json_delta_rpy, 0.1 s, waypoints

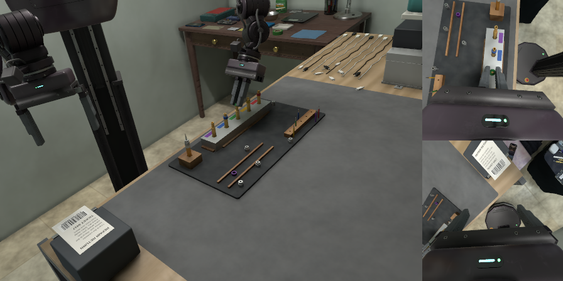R 460 -53 221, 16 7 -99, -16 -98 -10, 110. L 288 391 91, 29 -48 -83, -86 -51 0, 12. Base. Camera 1133 91 539, -82 20 -54, 31 94 -13

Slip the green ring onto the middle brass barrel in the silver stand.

{"right": {"position": {"x": 0.3, "y": -0.1, "z": -0.1}, "rotation": {"roll": -0.5, "pitch": 0.6, "yaw": 0.2}}, "left": {"position": {"x": 2.1, "y": -2.8, "z": -0.3}, "rotation": {"roll": 2.1, "pitch": 1.3, "yaw": -0.2}, "grip": 0.00}, "base": {"forward": -0.1, "left": -0.2, "turn_left": 0.0}}
